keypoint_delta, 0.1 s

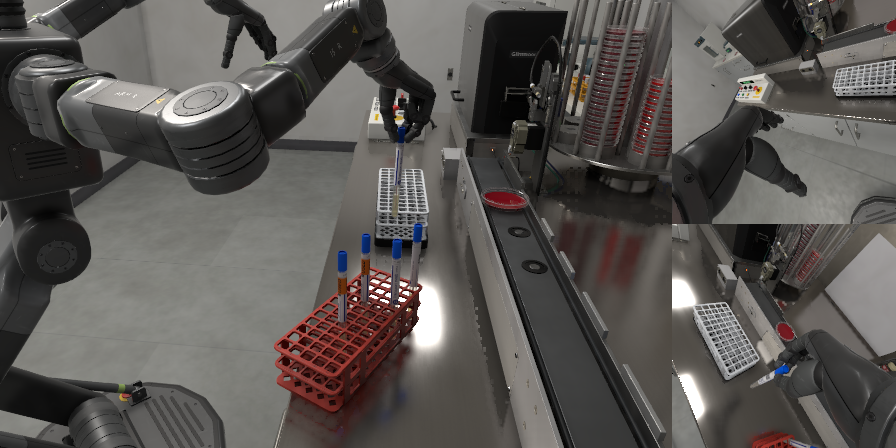R 112 251 842, -1 100 9, 90 -3 44, 6, tips 15 36 124, 24 58 125, 6 57 125, -10 40 63, -21 39 57. L -185 175 1134, 0 100 0, -79 0 -62, 96, tips 15 12 123, 21 -106 124, 4 -106 125, -13 -107 122, -28 -104 102. Camera 506, 0 45 89, 100 0 0

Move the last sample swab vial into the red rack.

R485502445506501499496501494t500503499i500498499m500499500r500500500l500500501 L500500500500500501500500501
